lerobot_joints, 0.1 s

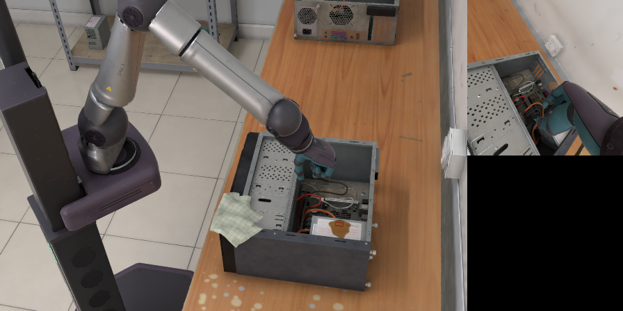R joints 44 26 -8 101 37 38 -60, 416 -323 229, -16 12 -98, 95 -25 -18, 12, tips 15 27 125, 15 66 126, 6 43 75, -10 40 66, -21 39 60. Torso joints 692. Camera -205 -1105 1252, 35 63 -69, 84 -53 -7
{"j1.pos": 43.8, "j2.pos": 26.0, "j3.pos": -8.4, "j4.pos": 101.3, "j5.pos": 36.7, "j6.pos": 38.4, "j7.pos": -60.5, "grip.pos": 13, "thumb_x.pos": 15.4, "thumb_y.pos": 27.5, "thumb_z.pos": 124.5, "index_x.pos": 15.5, "index_y.pos": 65.6, "index_z.pos": 125.5, "middle_x.pos": 6.1, "middle_y.pos": 43.5, "middle_z.pos": 74.6, "ring_x.pos": -10.1, "ring_y.pos": 40.0, "ring_z.pos": 66.3, "little_x.pos": -21.4, "little_y.pos": 39.0, "little_z.pos": 60.0, "t1.pos": 692.2}

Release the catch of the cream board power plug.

{"j1.pos": 38.7, "j2.pos": 28.9, "j3.pos": -10.8, "j4.pos": 98.0, "j5.pos": 30.1, "j6.pos": 38.4, "j7.pos": -55.5, "grip.pos": 13, "thumb_x.pos": 15.5, "thumb_y.pos": 27.3, "thumb_z.pos": 124.6, "index_x.pos": 15.3, "index_y.pos": 66.1, "index_z.pos": 125.6, "middle_x.pos": 6.0, "middle_y.pos": 43.4, "middle_z.pos": 74.6, "ring_x.pos": -10.1, "ring_y.pos": 40.1, "ring_z.pos": 66.4, "little_x.pos": -20.8, "little_y.pos": 39.5, "little_z.pos": 59.4, "t1.pos": 692.3}
